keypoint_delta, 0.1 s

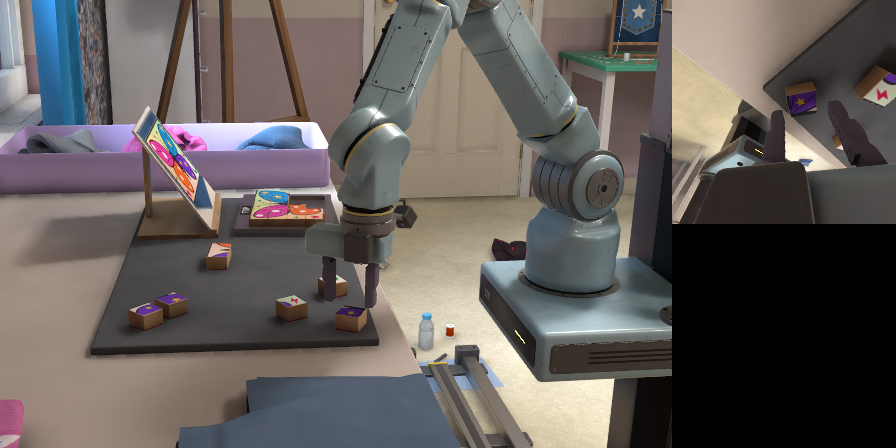R 43 424 1058, 0 100 0, -93 0 37, 44. Camera 482, 0 30 96, 100 -1 0

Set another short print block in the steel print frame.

R499515502500500500500500500
